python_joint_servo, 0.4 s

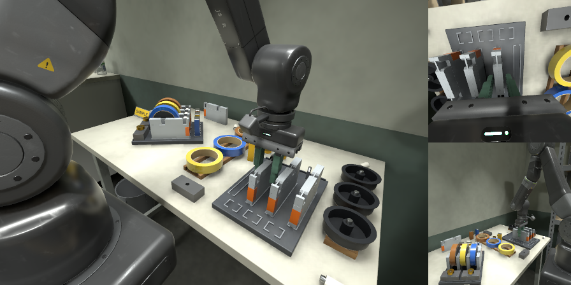R joints 21 38 109 0 33 166, 392 -194 62, 0 0 -100, 12 99 0, 28. Torso joints 463. Base. Camera 21 -290 331, 75 47 -46, 54 -84 1
arm.servo_j([0.358, 0.658, 1.906, 0.002, 0.577, 2.906])
arm.gripper.move(0.028)
torso.move(0.463)
base.move(0.000, 0.000, 0.000)

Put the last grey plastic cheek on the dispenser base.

arm.servo_j([0.356, 0.635, 1.904, 0.001, 0.603, 2.909])
